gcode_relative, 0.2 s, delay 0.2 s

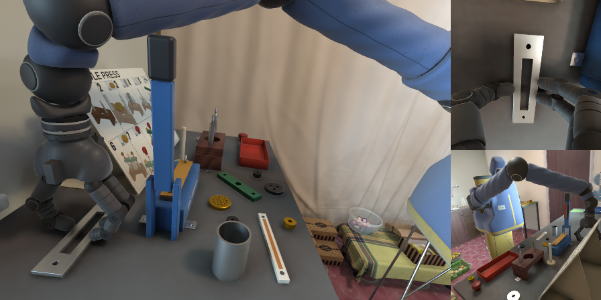R 821 206 10, -3 -1 -100, -97 -23 3, 37, tips 0 -31 159, 15 29 161, -15 29 161. Base. Camera 525 463 316, 21 -91 -36, -96 -26 12

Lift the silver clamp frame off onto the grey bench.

G91 G1 X-0.2 Y-0.1 Z-0.3 A0.0 B0.0 C0.0 S42.7
M100 (thumb) 0.0 -4.1 0.4
M100 (index) 0.0 3.6 0.6
M100 (middle) 0.0 3.6 0.4
